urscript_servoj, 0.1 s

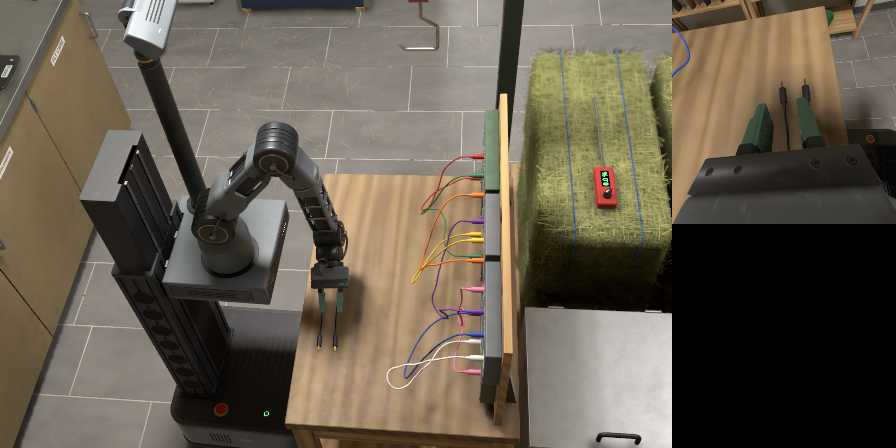R joints -4 32 140 -87 59 -10, 357 -139 71, 10 -85 -52, -99 -12 1, 32. Torso joints 524. Base. Camera 699 -1162 1812, -17 59 -79, 98 14 -10
servoj([-0.0742, 0.5503, 2.4442, -1.5221, 1.0272, -0.1802])
rq_move(169)
set_torso([0.524])
set_base([0.000, 0.000, 0.0000])

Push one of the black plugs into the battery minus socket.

servoj([-0.0273, 0.5808, 2.4278, -1.5770, 1.0195, -0.1656])
set_base([0.000, 0.000, -0.0003])
